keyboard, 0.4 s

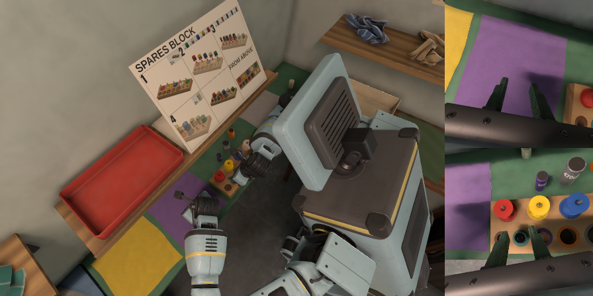R -5 890 433, -43 87 25, 50 0 87, 35. L -171 885 301, -38 86 33, 64 -1 77, 38. Base. Camera 969, -5 84 54, 100 6 0

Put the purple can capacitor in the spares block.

R> a24 r13 w44 i3 j4 z4
